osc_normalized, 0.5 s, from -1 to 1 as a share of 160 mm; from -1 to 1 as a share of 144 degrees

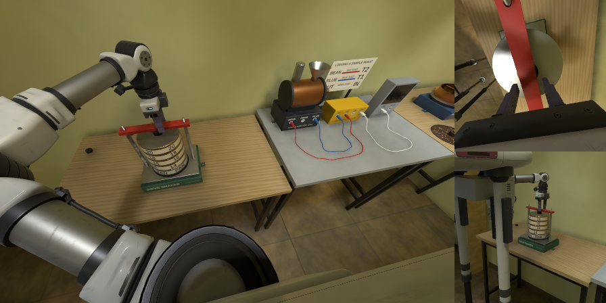R 738 124 288, 1 0 -100, 100 0 1, 47. Base. Camera 245 -16 675, 63 -13 -77, -20 -98 0

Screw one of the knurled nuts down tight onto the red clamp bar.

[0.014, 0.004, 0.417, 0.000, 0.000, 0.110, -0.07, 0.000, 0.000, 0.000]
